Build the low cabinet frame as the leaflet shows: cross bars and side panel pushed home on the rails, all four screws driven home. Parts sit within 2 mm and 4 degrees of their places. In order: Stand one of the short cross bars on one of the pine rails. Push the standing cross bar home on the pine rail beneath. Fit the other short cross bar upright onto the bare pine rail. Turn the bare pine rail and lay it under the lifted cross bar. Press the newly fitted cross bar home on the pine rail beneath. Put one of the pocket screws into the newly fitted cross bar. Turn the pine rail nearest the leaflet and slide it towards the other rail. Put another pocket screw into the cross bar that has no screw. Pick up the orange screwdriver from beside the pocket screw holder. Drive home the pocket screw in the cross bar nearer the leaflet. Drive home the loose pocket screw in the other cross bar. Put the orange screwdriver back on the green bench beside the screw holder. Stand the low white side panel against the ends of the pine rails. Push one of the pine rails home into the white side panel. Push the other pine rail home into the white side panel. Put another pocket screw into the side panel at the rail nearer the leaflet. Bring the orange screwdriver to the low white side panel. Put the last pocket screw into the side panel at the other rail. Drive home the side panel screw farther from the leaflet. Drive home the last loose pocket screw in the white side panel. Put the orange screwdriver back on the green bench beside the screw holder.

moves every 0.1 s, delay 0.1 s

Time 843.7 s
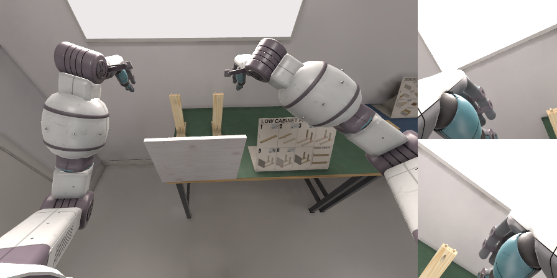C546 R531573407502590543495457590016t522540653i533576655m509576655e626577307 L416573402502591542530540413016t521460654i534424654m509424655e388623292 E502546

B502465503
B502463503
B502462503
B502461503
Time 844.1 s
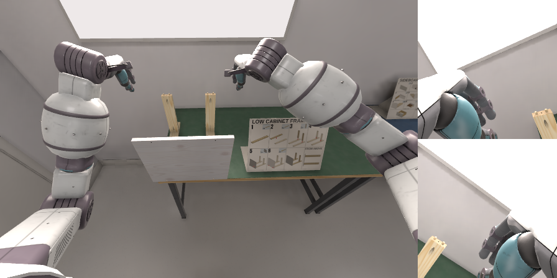C546 R531573407502590543495457590016t522540653i533576655m509576655e626577307 L416573402502591542530540413016t521460654i534424654m509424655e388623292 E502546

B502460504
B502459504
B502458504
B502457504
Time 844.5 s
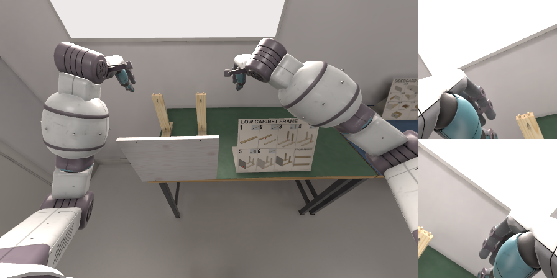C546 R531573407502590543495458590016t522540653i533576655m509576655e626577307 L416574402502591542530540413016t521460654i534424654m509424655e388623291 E502546

B502457504
B502456504
B502456504
B502456504
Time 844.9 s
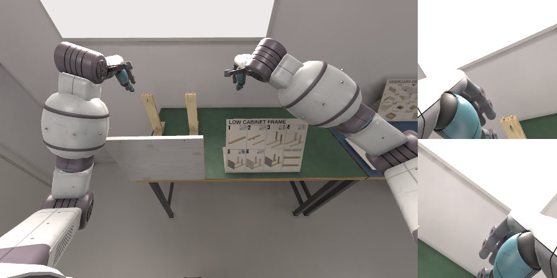C546 R531573407502590543495458590016t522540653i533576655m509576655e626577307 L416573402502591542530540413016t521460654i534424654m509424655e388623291 E502546

B502457503
B502457503
B502457504
B502457504
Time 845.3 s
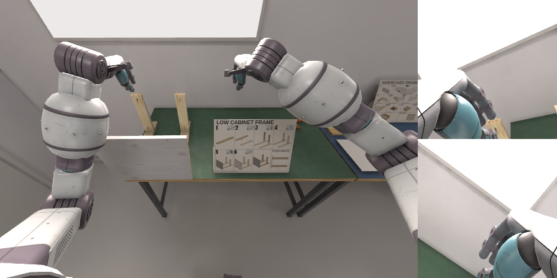C546 R531573407502590543495458590016t522540653i533576655m509576655e626577307 L416573402502591542530540413016t521460654i534424654m509424655e388623291 E502546

B502458504
B502459503
B502461504
B502462503
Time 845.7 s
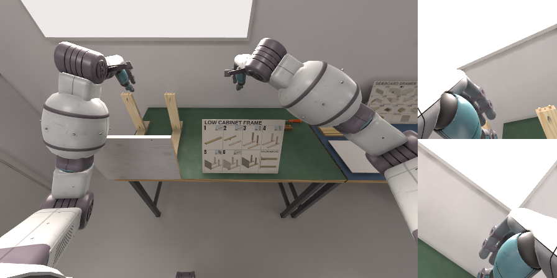C546 R530573407502590543495457590016t522540653i533576655m509576655e626577307 L416573402502591542530540413016t521460654i534424654m509424655e388623291 E502546

B502463503
B501464503
B501465504
B501467503
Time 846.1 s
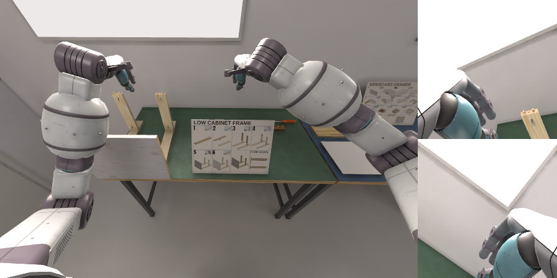C546 R531573407502590543495458590016t522540653i533576655m509576655e626577307 L416574402502591542530540413016t521460654i534424654m509424655e388623291 E502546

B502469503
B502471502
B501473502
B501475502
